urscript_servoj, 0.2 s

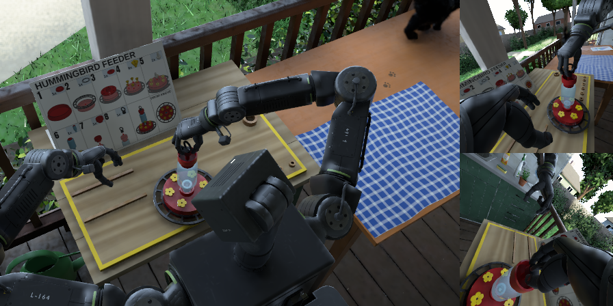R joints 121 48 -120 120 99 -37 11, 457 -83 258, -2 4 -100, 54 84 2, 15, tips 14 25 104, 20 52 105, 5 52 105, -8 36 47, -18 35 43. L joints 108 60 -108 111 123 -44 8, 467 122 278, -32 -39 -87, -77 64 0, 50, tips 13 -8 104, 20 -71 105, 5 -71 105, -8 -34 55, -18 -33 50. Torso joints 760. Base. Camera -196 277 1281, 47 -36 -81, -51 -85 8
servoj([2.1110, 0.8419, -2.0982, 2.1028, 1.7327, -0.6417, 0.1977]) # right
rq_move(209) # right
set_thumb([0.014, 0.025, 0.104]) # right
set_index([0.020, 0.052, 0.105]) # right
set_middle([0.005, 0.052, 0.105]) # right
set_ring([-0.008, 0.036, 0.047]) # right
set_little([-0.018, 0.035, 0.043]) # right
servoj([1.8916, 1.0449, -1.8834, 1.9404, 2.1381, -0.7661, 0.1478]) # left
rq_move(97) # left
set_thumb([0.013, -0.008, 0.104]) # left
set_index([0.020, -0.071, 0.105]) # left
set_middle([0.005, -0.071, 0.105]) # left
set_ring([-0.008, -0.034, 0.055]) # left
set_little([-0.018, -0.033, 0.050]) # left
set_torso([0.760])
set_base([0.000, 0.000, 0.0000])

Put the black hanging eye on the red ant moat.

servoj([2.1064, 0.8408, -2.1019, 2.1047, 1.7242, -0.6353, 0.2029]) # right
rq_move(253) # right
set_thumb([0.015, 0.037, 0.101]) # right
set_index([0.019, 0.046, 0.103]) # right
set_middle([0.005, 0.047, 0.103]) # right
set_ring([-0.009, 0.035, 0.047]) # right
set_little([-0.018, 0.034, 0.043]) # right
